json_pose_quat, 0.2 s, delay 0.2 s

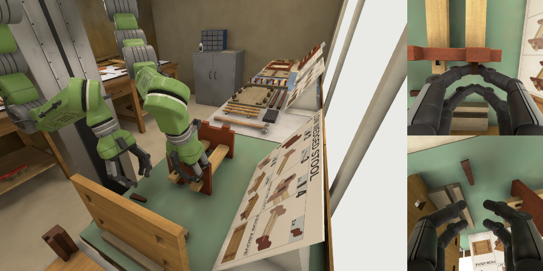R 406 -167 113, 34 3 -94, 16 98 9, 26, tips 19 -21 147, 18 21 146, -18 21 146, -18 -21 146. L 546 -84 118, 0 25 -97, 100 2 1, 3, tips 18 8 146, 18 -11 145, -18 -4 145, -18 5 145. Base. Camera 774 -409 485, -43 74 -52, 88 48 -4
{"right": {"position": [0.406, -0.167, 0.113], "rotation": [0.173, 0.085, 0.981, 0.032], "gripper": 0.026, "thumb": [0.019, -0.021, 0.147], "index": [0.018, 0.021, 0.146], "middle": [-0.018, 0.021, 0.146], "ring": [-0.018, -0.021, 0.146]}, "left": {"position": [0.546, -0.084, 0.118], "rotation": [0.089, -0.694, -0.708, -0.091], "gripper": 0.003, "thumb": [0.018, 0.008, 0.146], "index": [0.018, -0.011, 0.145], "middle": [-0.018, -0.004, 0.145], "ring": [-0.018, 0.005, 0.145]}, "base": [0.000, 0.000, 0.000]}

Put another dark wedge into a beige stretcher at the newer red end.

{"right": {"position": [0.406, -0.168, 0.113], "gripper": 0.027}, "left": {"position": [0.547, -0.084, 0.107], "rotation": [0.090, -0.694, -0.708, -0.091], "gripper": 0.000, "thumb": [0.018, -0.023, 0.126], "index": [0.018, 0.031, 0.115], "middle": [-0.018, 0.034, 0.114], "ring": [-0.018, -0.033, 0.114]}}
